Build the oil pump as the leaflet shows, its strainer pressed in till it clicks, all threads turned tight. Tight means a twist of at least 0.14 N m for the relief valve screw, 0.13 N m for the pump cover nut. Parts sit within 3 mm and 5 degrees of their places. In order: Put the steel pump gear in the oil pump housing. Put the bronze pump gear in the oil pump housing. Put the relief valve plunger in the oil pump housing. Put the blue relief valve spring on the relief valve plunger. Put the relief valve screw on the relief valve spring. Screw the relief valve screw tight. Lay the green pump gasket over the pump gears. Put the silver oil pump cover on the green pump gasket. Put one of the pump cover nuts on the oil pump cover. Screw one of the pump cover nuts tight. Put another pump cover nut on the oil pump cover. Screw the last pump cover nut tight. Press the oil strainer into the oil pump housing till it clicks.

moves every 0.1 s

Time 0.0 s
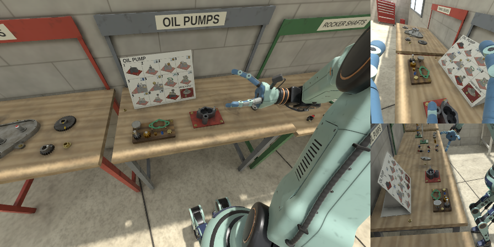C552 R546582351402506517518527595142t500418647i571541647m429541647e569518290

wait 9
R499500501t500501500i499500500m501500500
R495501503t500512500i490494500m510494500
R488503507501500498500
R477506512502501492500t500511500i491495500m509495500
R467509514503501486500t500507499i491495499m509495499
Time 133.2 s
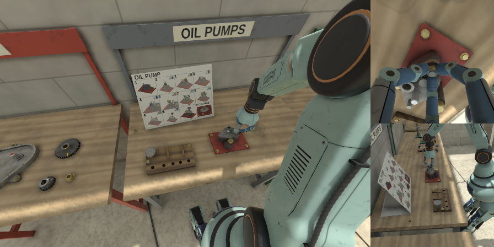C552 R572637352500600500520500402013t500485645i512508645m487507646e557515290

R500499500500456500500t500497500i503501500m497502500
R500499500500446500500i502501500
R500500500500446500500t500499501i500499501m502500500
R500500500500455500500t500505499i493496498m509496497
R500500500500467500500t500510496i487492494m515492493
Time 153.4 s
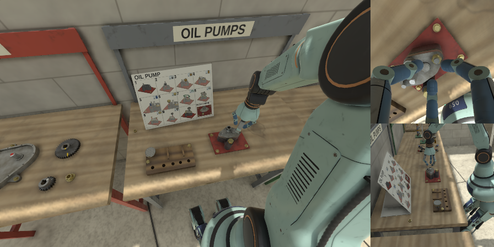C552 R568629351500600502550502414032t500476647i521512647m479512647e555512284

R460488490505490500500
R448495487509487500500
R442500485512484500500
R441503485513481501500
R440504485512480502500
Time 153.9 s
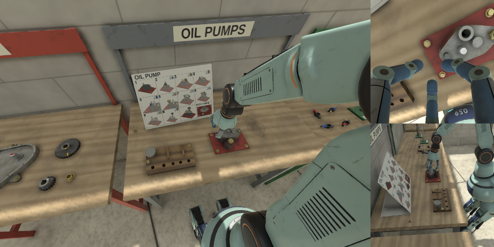C552 R539627344497598521573517433033t500476647i521512647m479512647e551507269

R440504485509479502500
R439503486507477501500
R439503487504476501500
R439503486502476500500
R439504486501475499500
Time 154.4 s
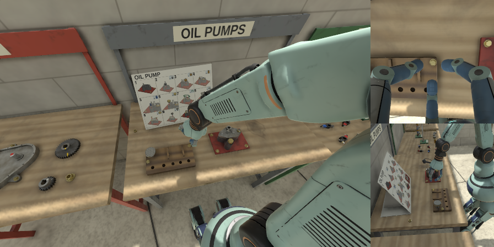C552 R506629335487595527594521471033t500476647i521512647m479512647e549507267

R439504487501475499500
R439504489502475499500
R440504492503476499500
R441504500503477498500
R443505509502478498500
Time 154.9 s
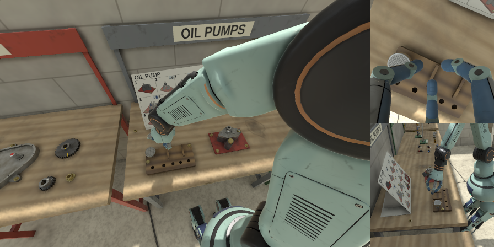C552 R474630332480595524597517516033t500476647i521512647m479512647e537510275

R445506519499479495500
R446506528497479492500
R448506534494480490500
R451506538492481488500
R453508539492483489500
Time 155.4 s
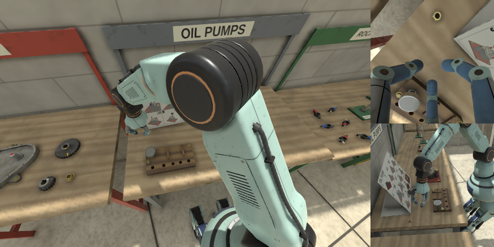C552 R445634347492599507586503550033t500476647i521512647m479512647e514527292

R456510537493486491500
R464513530495490494500
R473515523498493497500
R484514514500496499500
R493511507
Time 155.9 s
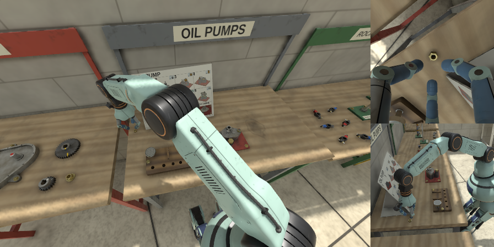C552 R431641358500600500578500563033t500476647i521512647m479512647e496555304

R497506502
R499502501500500501500
R500500500
hold
R500500500
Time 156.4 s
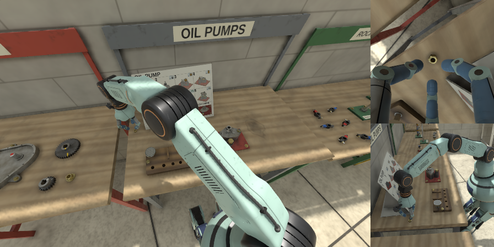C552 R430642359500600500578501563033t500476647i521512647m479512647e495556305

R501506500500502500500
R501514501500503500500
R501520501500504500500
R501523501500504500500
R501519500
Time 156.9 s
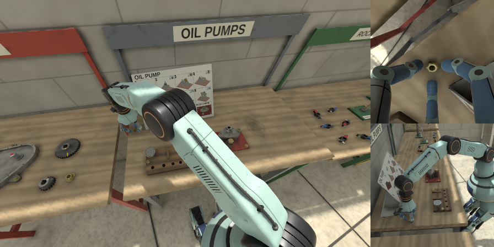C552 R431652359500600499581500558033t500476647i521512647m479512647e494559306

R500512500
R500506500
hold
hold
Rt500506500i496497500m504498500
hold
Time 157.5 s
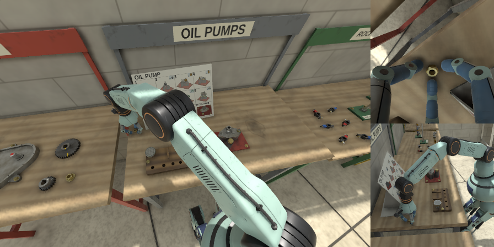C552 R431653359499600500581501558032t500476647i521512647m479512647e494561307

R500502500i496497500m504498500
Rt500506500i495498500m504498500
Rt500506500i495498500m504498500
Ri495498500m504498500
Rt500506500i495497500m505497500
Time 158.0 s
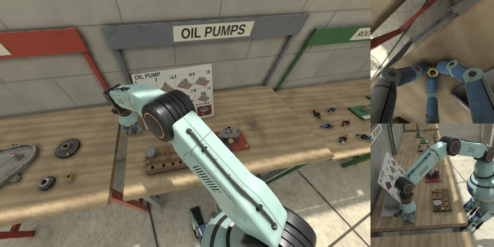C552 R431653359499600500581501558017t500485647i515509647m485509647e494561307

Rt500506500i495497500
Rt500502499i497498499m502499499
Rt500505497i493496496m506496496
Rt500506496i492495495m508496495
Rm507496496
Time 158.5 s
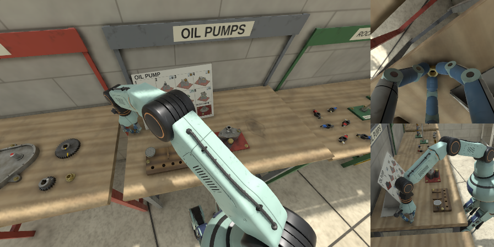C552 R431653359499600500581501558013t500487647i513508647m487507646e494561307

Ri493496496
hold
hold
R501496500
R502490498500498500500
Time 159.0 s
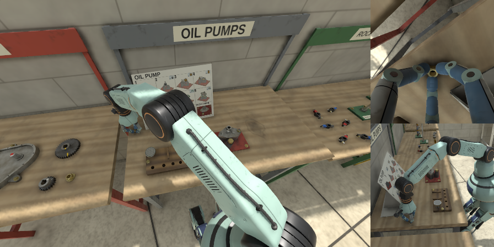C552 R431653359500600500581501558013t500487647i512508647m487508646e494560307

R505480493501496500500
R510473485500493500500
R518474474500490500500
R525476463500487500500
R530481456500483499500
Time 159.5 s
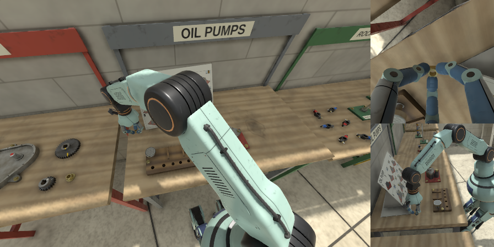C552 R439641348499600501571500570013t500487647i512508647m487508646e502542299

R534485452499480499500
R534488454499480499500
R534488456499480499500
R536489464499480499500
R539489472499480499500
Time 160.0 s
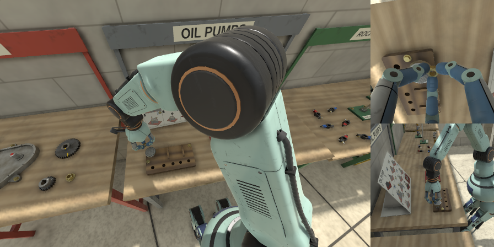C552 R456634327499600501544500590013t500487647i512508647m487508646e518521285

R542490483499480499500
R545491493499479500500
R550492504500478499500
R553492512500477499500
R556493517499475499500
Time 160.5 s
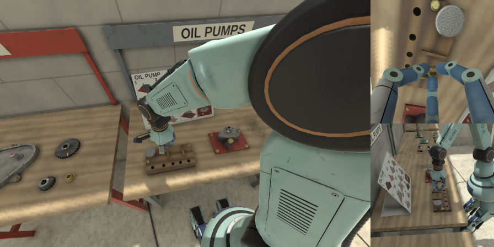C552 R483629323499600501501499600013t500487647i512508647m487508646e535512278

R558493520500474499500
R559492520500475499500
R557492520500476499500
R558492521500476499500
R558493520500478498500
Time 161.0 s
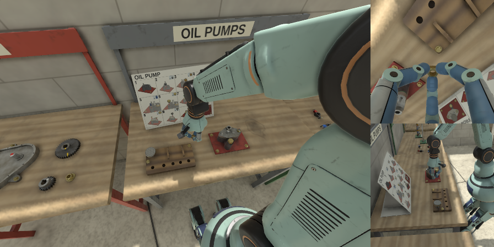C552 R512625333498600500459499591013t500487647i512508647m487508646e546508273

R558493520500480498500
R558495521501481499500
R552501519501485499500
R546508517500487499500
R532516512500491499500
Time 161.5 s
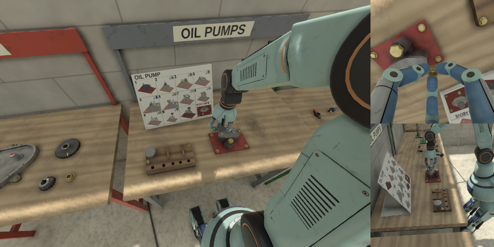C552 R544624345498600500429499571013t500487647i512508647m487508646e550509275

R521521508500494499500
R510519504
R504514502
R500507501
R499502500501500499500
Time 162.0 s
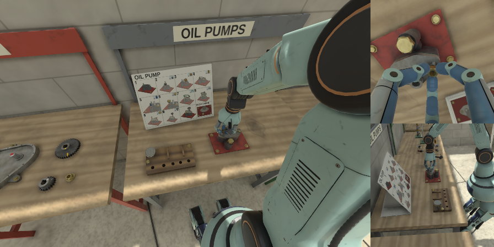C552 R550632347499600500425499567013t500487647i512508647m487508646e551511282

R500500500
hold
hold
R500501500
R500502500499500500500
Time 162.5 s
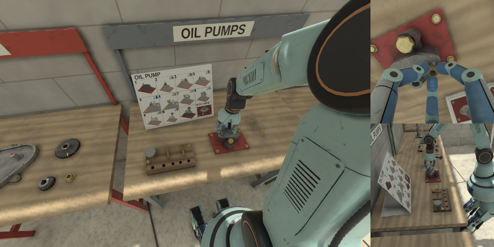C552 R550633347500600501425499567013t500487647i512508647m487508646e551511282

R500503500
R500504500
R500504499
R500504500
R500504500
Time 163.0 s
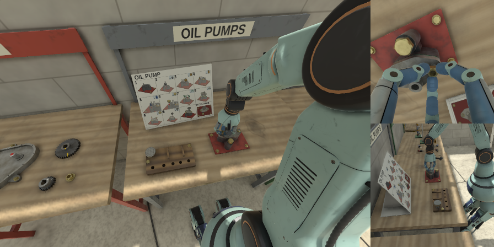C552 R550635347500600500425500567013t500487647i512508647m487508646e551512284

R500504500
R500504500
R500503500
R500502500
R500500500i494495497m507498497
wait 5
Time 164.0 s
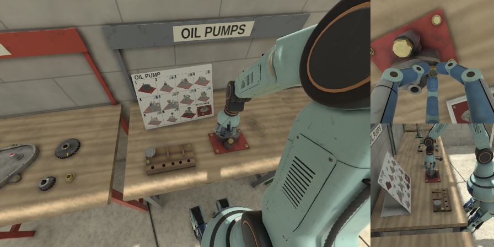C552 R550636347500600500426500567013t500487647i513508647m487508646e551512285

R500500500500519500500t500503499i496497498m504498498
R500500500500538500500t500501500i499499500m501500500
R500500500500545500500t500499500i500501500m499500500
R500501500500542500500i500501500
R500501501500526500500t500497500i502502500m497501500
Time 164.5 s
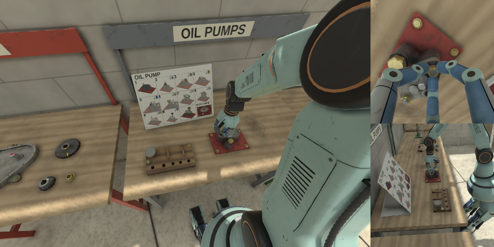C552 R550636347500600500476500597016t500485647i515508647m486509647e551512285

R499501501500505500500t500496500i503503500m496502500
R499500501500478500500t500493499i504503499m494502500
R500500501500456500500i503502499m496501500
R500500500500446500500t500497500m498500500
R500500500500447500500t500504500i496498500m504497500
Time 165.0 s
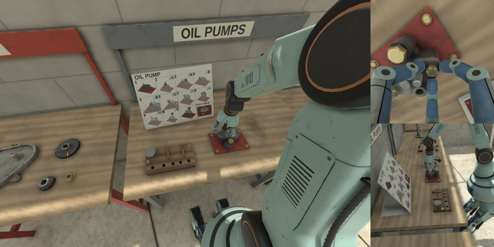C552 R549636347500600500435500576027t500478646i518511646m481511647e551512285

R500500500500456500500t500504500i496498500
R500500500500467500500t500505500
R500500500500482500500t500501500i499499500
R500500500500497500500t500504498i495497497m505497497
R500500500500512500500t500509496i489493494m511494494
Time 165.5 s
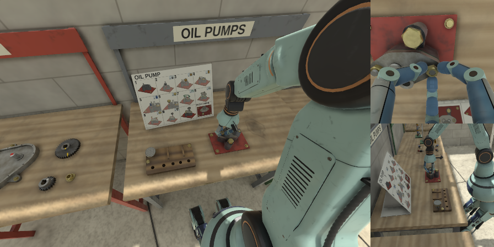C552 R549636347500600500407500536017t500483646i515509646m486508646e551512285

R500500500500524500500t500511495i486492493m514492493
R500500500500539500500
R500499500500550500500
R500499500500554500500t500511495i486492492m513493492
R500500500500551500500t500508496i490494494m511494494
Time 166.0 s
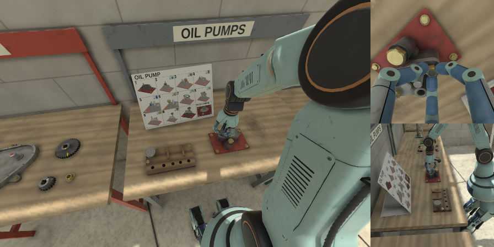C552 R549636347500600500457500590013t500485646i512508646m488506646e551512285

R500500500500532500500t500503499i496498498m504498498
R500500500500508500500t500499500i501501500m499501500
R500500500500478500500t500497500i503502500m497502500
R500500500500456500500t500497500
R500500500500446500500
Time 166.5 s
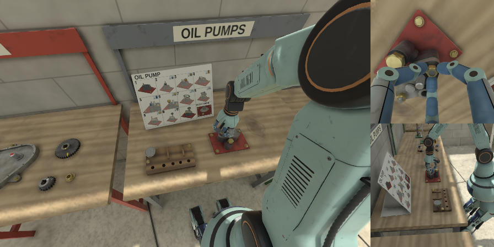C552 R549636347500600500452500588018t500483646i515509645m485508646e551512285

R500500500500447500500t500503501i498498501m502500501
R500500500500455500500t500503499i497498499m503499499
R500500500500468500500t500503501i498498501m502499501
R500500500500483500500t500503498i497498498m503498498
R500500500500497500500t500507497i491494495m509495495
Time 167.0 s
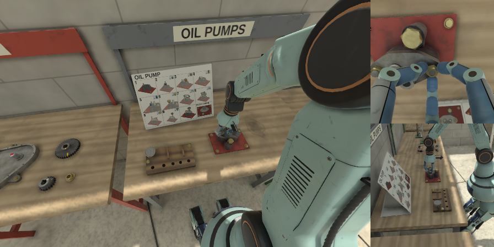C552 R549636347500600500407500537017t500484647i514509646m486508646e551512285

R500500500500512500500t500511494i485491491m514492491
R500500500500524500500
R500499500500538500500t500511495m513492493
R500499500500550500500
R500499500500555500500
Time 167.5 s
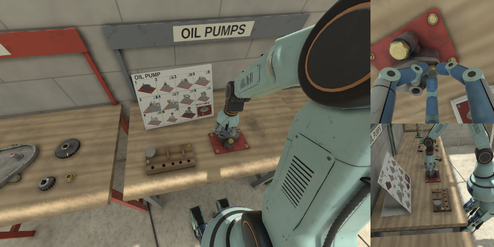C552 R549636347500600500431500573013t500486645i512508645m488507645e551512285

R500499500500551500500t500508496i490494494m510495494
R500500500500532500500t500503498i496498498m504498498
R500500500500507500500t500499500i501500500m499501500
R500500500500478500500t500497500i503502500m497502500
R500500500500456500500t500497500
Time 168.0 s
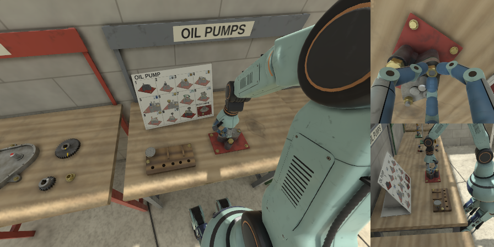C552 R549636347500600500470500595016t500484646i514508646m486507645e551512285

R500500500500447500500
R500500500500447500500t500503501i498498501m502499501
R500500500500455500500t500502499i498498499m503499499
R500500500500468500500t500503501i499499501m502499501
R500500500500483500500t500502498i497498498m503499498
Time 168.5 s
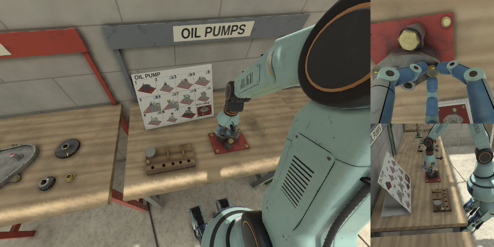C552 R549636347500600500408500540017t500484646i514509646m486508646e551512285

R500500500500497500500t500507497i491495495m508495496
R500500500500511500500t500511494i485491491m514492491
R500500500500524500500i486492492m513492492
R500499500500539500500
R500499500500551500500m512493493
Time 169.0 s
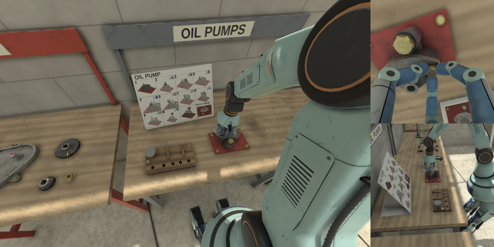C552 R549637347500600500424500565013t500486645i512508645m488507645e551512285

R500499500500555500500
R500499500500552500500t500508497i490494495m509495495
R500499500500531500500t500503499i497498499m503498499
R500499500500506500500t500499500i501501500m499501500
R500500500500479500500t500497500i502501500m498501500
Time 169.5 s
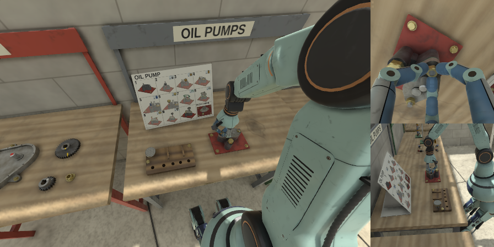C552 R549637347500600500483500598014t500485646i513508645m487507645e551512285

R500500500500457500500
R500500500500447500500
R500500500500447500500t500502501i499499502m501500502
R500500500500454500500t500503499i497498499m503499499
R500500500500467500500t500508497i490494495m510495495
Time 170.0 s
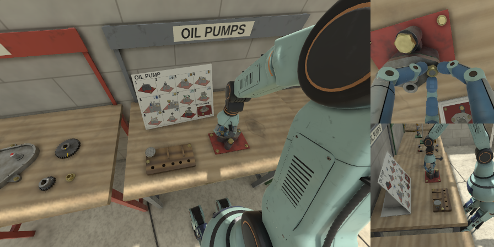C552 R549636347500600500413500549017t500483646i515509647m486508646e551512285

R500500500500483500500t500511494i486491491m514492491
R500500500500497500500
R500500500500512500500t500510495i487491492m513493493
R500499500500525500500t500506498i491494496m508496497
R500499500500538500500
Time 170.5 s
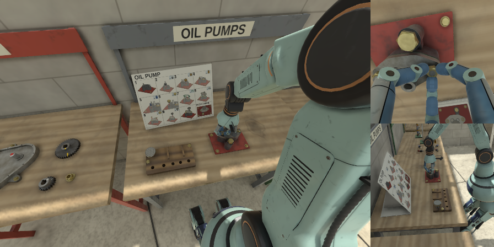C552 R549637347500600500415500552013t500485645i513508645m488506645e551512285

R500499500500549500500
R500500500500554500500t500507497i490494495m509495496
R500500500500552500500t500509496i489493493m511494494
R500500500500533500500t500510495i487492492m512494493
R500500500500512500500m513493492
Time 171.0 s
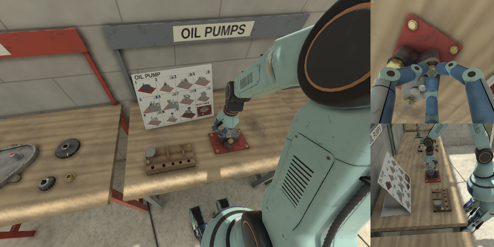C552 R549637347500600500482500598013t500485646i512508645m488506645e551512285

Rt500508496i489493494m511495494
Rt500506497i492495496m508496496
hold
Rt500503499i496498498m504498498
R499500500500499500500t500501500i500500499m500500499
R500500500500485500500t500498500i502501500m498501500
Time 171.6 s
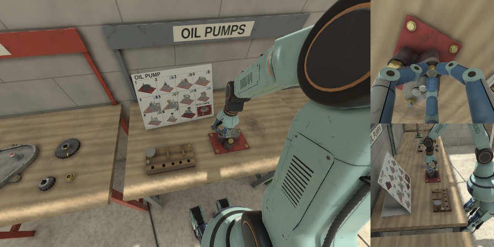C552 R549637347500600500484500599014t500484646i513508646m487506645e551512285

R500500500500463500500t500497500i503501500m498502500
R500500500500449500500
R500500500500445500500t500499500i501500501m499502501
R500500500500451500500t500502500i498499500m502500500
R500500500500462500500t500507497i492495496m508496496
